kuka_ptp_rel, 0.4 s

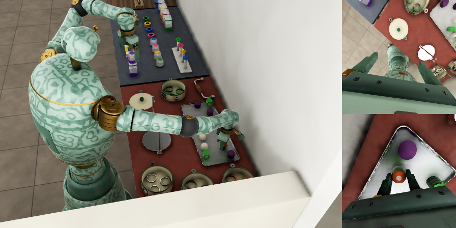R joints 84 45 -104 47 -102 78 -131, 568 -466 812, 1 1 -100, -94 -34 -1, 38. L joints 129 28 -94 106 -98 114 -140, 403 86 1166, 0 0 -100, 0 -100 0, 110. Torso joints 316. Base. Camera -378 -1070 2134, 48 51 -71, 74 -67 2

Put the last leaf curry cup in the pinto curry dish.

R: PTP_REL {A1 3.14, A2 2.42, A3 -0.83, A4 4.27, A5 -1.34, A6 2.25, A7 1.06}
R: GRIP(36.2)
L: PTP_REL {A1 0.02, A2 0.01, A3 0.04, A4 0.08, A5 0.01, A6 0.00, A7 0.08}
